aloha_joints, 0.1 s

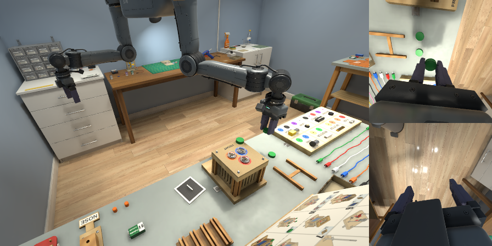R joints -5 -2 12 105 -5 -99 -8, 393 -314 173, 0 0 -100, 0 -100 0, 94. L joints 0 -1 95 92 13 -91 47, -8 626 123, 0 -1 -100, -43 -90 0, 29. Torso joints 653. Base. Camera 664 773 565, -62 -57 -54, -65 76 -5
[-0.001, -0.022, 1.651, 1.610, 0.220, -1.596, 0.821, 0.30, -0.094, -0.034, 0.217, 1.829, -0.084, -1.730, -0.136, 1.00, 0.653, 0.000, 0.000, 0.000]

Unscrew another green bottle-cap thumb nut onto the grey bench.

[0.000, -0.019, 1.724, 1.476, -0.020, -1.453, 0.490, 0.21, -0.095, -0.034, 0.217, 1.829, -0.084, -1.730, -0.136, 1.00, 0.653, 0.000, 0.000, 0.000]
